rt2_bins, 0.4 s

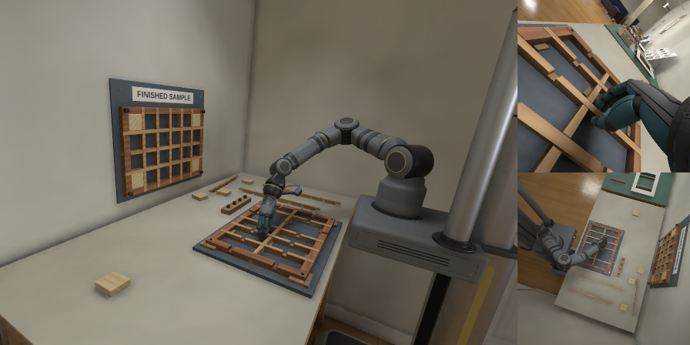R 426 188 837, -1 3 -100, 3 100 3, 17, tips 13 25 105, 21 54 106, 6 54 105. Base. Camera 161 879 1236, 39 -88 -27, -90 -43 9

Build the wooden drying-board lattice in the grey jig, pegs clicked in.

0 132 82 141 128 128 80 175 128 125 128 128 131 128 128 131 128 128 128 128
